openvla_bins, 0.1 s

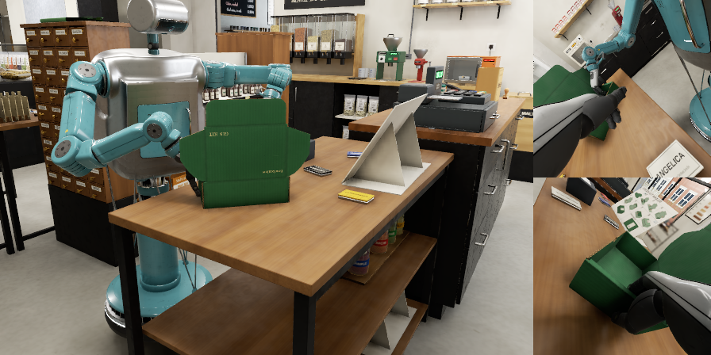R -186 42 1192, 0 95 30, 99 -4 13, 5, tips 15 40 123, 21 59 124, 4 61 124. L -29 -145 1486, -2 96 28, 53 -23 82, 0, tips 64 -96 79, 23 -69 99, 5 -72 105. Base. Camera 425, 0 -95 -30

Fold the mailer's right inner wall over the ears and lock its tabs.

131 127 131 127 139 132 0 128 128 128 128 128 128 128 128 128 130 128 137 128 128 128 0 128 128 128 128 128 128 128 128 128 128 128 128
